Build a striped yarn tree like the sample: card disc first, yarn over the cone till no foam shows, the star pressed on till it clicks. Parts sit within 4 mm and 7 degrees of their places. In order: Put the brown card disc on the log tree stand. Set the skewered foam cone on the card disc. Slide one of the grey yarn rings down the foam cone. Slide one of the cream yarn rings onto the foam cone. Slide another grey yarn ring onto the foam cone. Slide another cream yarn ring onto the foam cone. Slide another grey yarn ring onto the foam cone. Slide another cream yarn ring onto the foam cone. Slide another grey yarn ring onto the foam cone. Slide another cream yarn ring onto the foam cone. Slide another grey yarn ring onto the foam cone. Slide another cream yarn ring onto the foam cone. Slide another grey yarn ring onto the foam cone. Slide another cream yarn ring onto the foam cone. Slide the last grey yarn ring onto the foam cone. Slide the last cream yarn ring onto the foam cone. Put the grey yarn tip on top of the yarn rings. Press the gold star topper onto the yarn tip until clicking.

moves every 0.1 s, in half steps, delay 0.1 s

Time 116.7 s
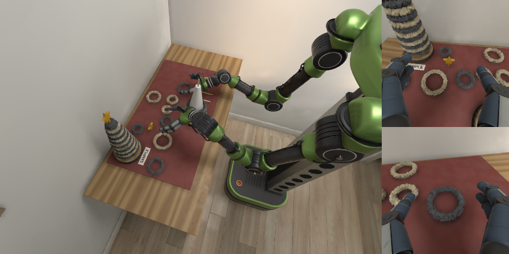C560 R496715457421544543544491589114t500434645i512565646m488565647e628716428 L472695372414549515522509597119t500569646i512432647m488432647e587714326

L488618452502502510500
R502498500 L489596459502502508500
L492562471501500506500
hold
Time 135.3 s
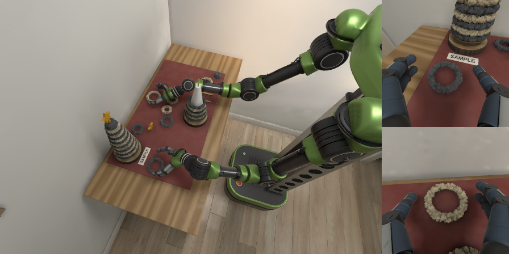C560 R444724440417544535534491594109t500437646i512563647m488562646e583693430 L462715329410544498503510599104t500561646i512440647m488440647e594716316

R497524503t500512500i500488500m500487500
Ri500488500m500487500
R500504500t500511500i500488500m500488500
R502496500t500499500i500501500m500498501
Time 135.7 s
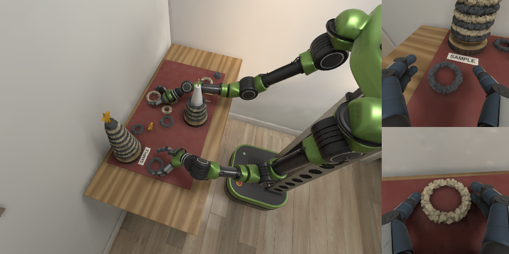C560 R444728440417544535534491594089t500446646i512551647m488553646e582692430 L462715329410544498503510599104t500561646i512440647m488440647e594716316

R506472501t500503500i500501500m500495501
R510442500t500506501i500499501m500492501
R524406497t500509501i500495501m500491501
R540382496500502498500t500510500i500494500m500490500
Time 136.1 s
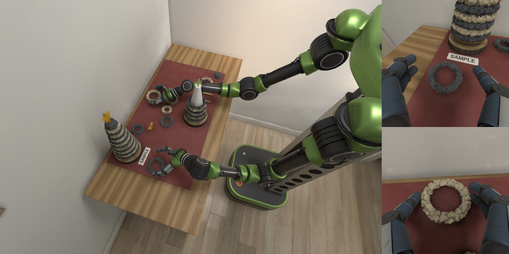C560 R444721440417544534534491594088t500447646i512549647m488553647e583693430 L462715329410544498503510599104t500561646i512440647m488440647e594716316

R556370492499502496500m500489500
R565364490499504496500i500497500m500487500
R571366487499504496500t500508500i500497500m500485500
R572366484497504497500
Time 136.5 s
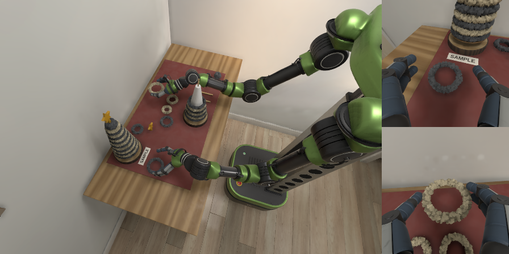C560 R453701439418546535535490593084t500449645i512545647m488554646e588697429 L462715329410544498503510599104t500561646i512440647m488440647e594716316

R572366483497506497500
R571366479497506497500
R570368475499506496500
R569368471499506496500
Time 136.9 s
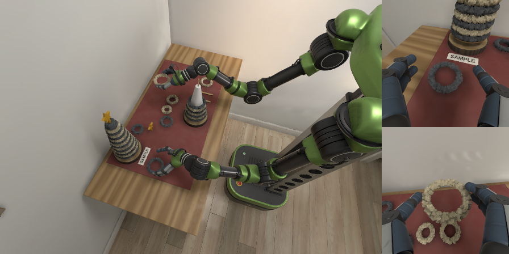C560 R464681436420548536537491593083t500449645i512544647m488554646e589698427 L462715329410544498503510599104t500561646i512440647m488440647e594716316

R572370466499508496500
R574372462500508498500
R580378454500510500500
R585386449500510500500
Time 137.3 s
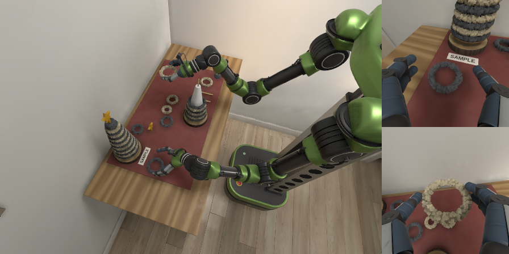C560 R475662430422549539540491591083t500449645i512544647m488554646e586695424 L462715329410544498503510599104t500561646i512440647m488440647e594716316

R592396441500510502500
R596408434500510502500
R603424427500512502500
R609438419503512503500
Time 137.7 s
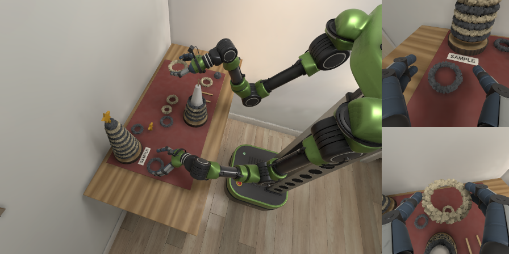C560 R489647421424548543545491589083t500449645i512544647m488554646e583693417 L462715329410544498503510599104t500561646i512440647m488440647e594716316

R613460416503512505500
R613482416503512505500
R603502425503512505500
R585512439
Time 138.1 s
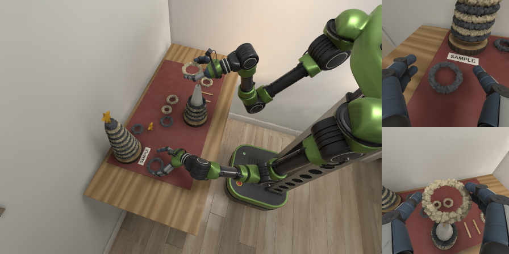C560 R506643408425545549550491586083t500449645i512544647m488554646e588695406 L462715329410544498503510599104t500561646i512440647m488440647e594716316

R557514461503506503500
hold
hold
R504500499
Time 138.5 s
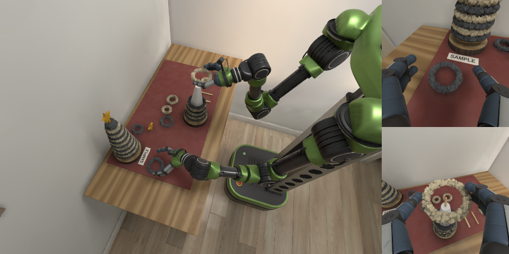C560 R513644403426543551553491584083t500449645i512544647m488554646e594698402 L462715329410544498503510599104t500561646i512440647m488440647e594716316

hold
hold
R491516506500500498500 L497518503
R482538512 L490540502
R483574514 L486556503
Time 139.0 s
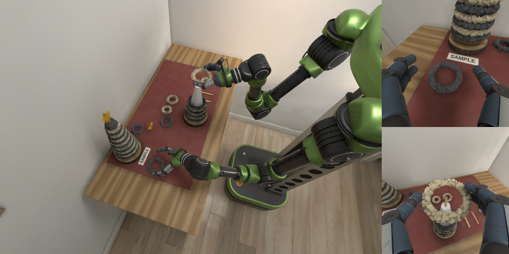C560 R512645403426544551553490584083t500449645i512544647m488554646e594699403 L462716329410544498503510599104t500561646i512440647m488440647e594716317

R490604510 L484558501
R497626505 L486548503
R502636502 L490536502t500496500i500504500m500503500
R504632501 L494522501t500489500i500512500m500511500
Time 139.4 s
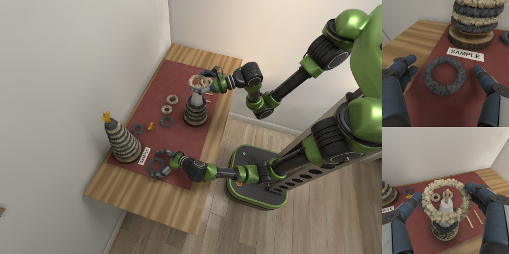C560 R510661404426544551553490584083t500449645i512544647m488554646e607708408 L459725329410544498503510599104t500561646i512440647m488440647e593716317

R504626501 L498514500t500488500i500512500
R504610501 Lt500489500i500512500m500511500
R502592502 Lt500499500i500501500m500501500
R502570502 Lt500496500i500503500m500503500
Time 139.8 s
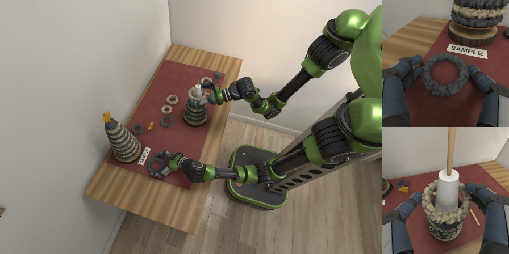C560 R510680404426544551553490584083t500449645i512544647m488554646e620714413 L458728329410544498503510599081t500549646i512453646m488450647e593716317

R502550502t500506500m500489500 Lt500493500i500504500m500506500
R502530502t500502500m500496500 Lt500491500i500506500m500507500
R502518502t500499500i500501500m500501500 L502492502t500491500i500507500m500510500
Rt500498500i500503500m500502500 L505468505t500491500i500506500m500511500
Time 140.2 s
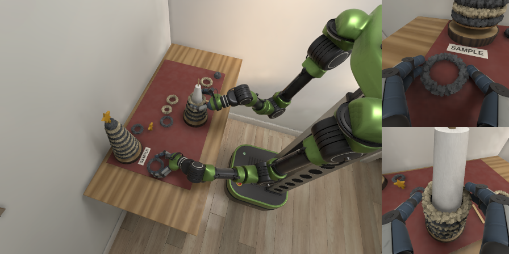C560 R510687405426544551553490584084t500448645i512544647m488554646e624715415 L458728329410544498503510599077t500547646i512456646m488450647e593716317

Rt500497500i500504500m500503500 L511436512m500512500
R504500499t500496500i500505500m500504500 L523404530i500503500m500513500
R508494498t500489500i500517500m500510500 L535382548t500491499
R515470495500502500500t500491500m500507500 L547374566
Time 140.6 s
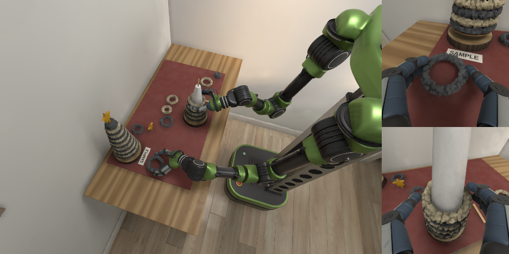C560 R510689404426544551553490584092t500444645i512548647m488559646e624715415 L460719331410544498503510599074t500546646i512462647m488450647e593715317

R519440494498504498500i500512499m500502500 L555372574
R511402504497508497500 L560376581
R496374519495514495500 L563378583
R484360540494518493500 L563378585
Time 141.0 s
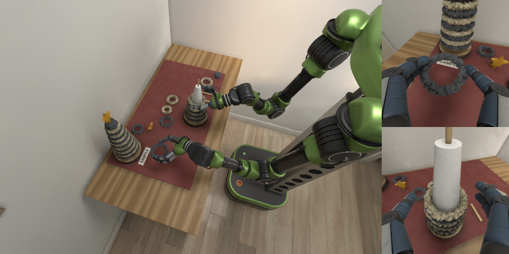C560 R512680404428545552555490583109t500437645i512562647m488563646e617712411 L468699343410544498503510599073t500546645i512462647m488449647e592715320

R475358556492522491500t500505500i500496500m500495500 L563378585
R473366575492524491500t500503501i500498501m500497501 L563378585
R477380593492528491500t500507501i500495501m500494501 L565378584
R489416613494530493500t500501500i500499500m500499500 L566380586
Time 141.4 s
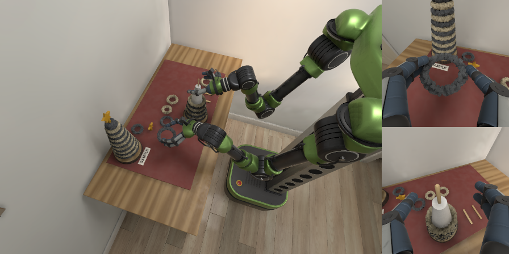C560 R508661411435550557562491578104t500439646i512560647m488560647e600704408 L476683354410544498503510599073t500546645i512462647m488449647e588714324

R503458628497532495500t500504500i500497500m500497500 L566380588
R518510633498530498500t500499499i500499499m500500499 L566382590
R532552628500528500500t500502500i500499500m500499500 L569386594
R541586616502524502500t500499500m500501500 L572392597
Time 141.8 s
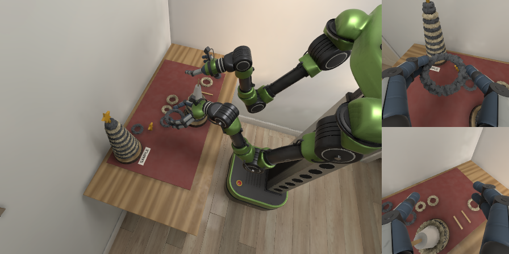C560 R507653432448553567574490566098t500442646i512557647m488557647e590699415 L486663369410544498503510599073t500546645i512462647m488449647e578708336

R547604604505522503500t500499500 L575398601
R548618592505520503500 L578406604
R549624584507518505500 L581418609
R547630576507518503500 L586440615
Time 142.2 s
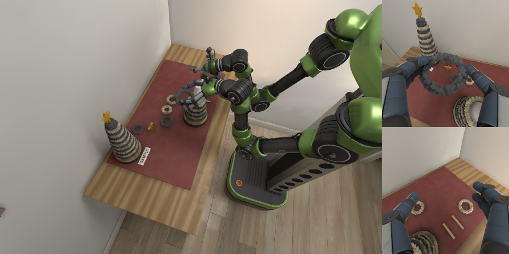C560 R514669448455552573582490557099t500442646i512557647m488558647e607709421 L497648385410544498503510599073t500546645i512462647m488449647e572700352

R548634570507518503500 L588464616
R547636566507518503500 L580490606
R546636562507518503500 L568510586
R546636560507518503500 L545512556
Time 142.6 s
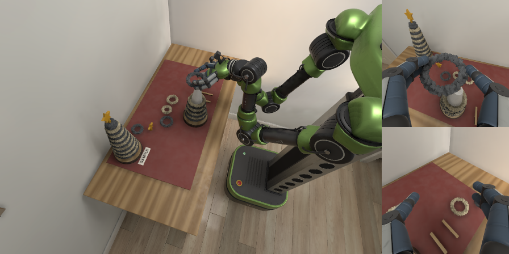C560 R521689460462548579587490548099t500442646i512557647m488558647e626716424 L509642402410544498503510599073t500546645i512462647m488449647e579697364

R545634558507516503500 L524510528
R540618551507514503500
R534598542507512503500
R522564528
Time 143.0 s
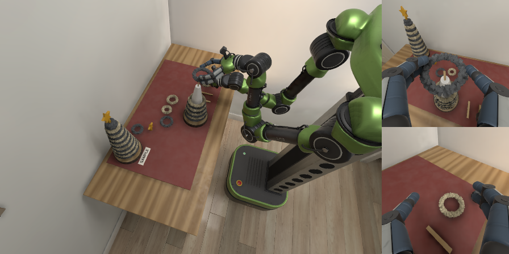C560 R527709469468545583591490540099t500442646i512557647m488558647e640718424 L513644408410544498503510599073t500546645i512462647m488449647e582698365

hold
hold
L502498498
hold
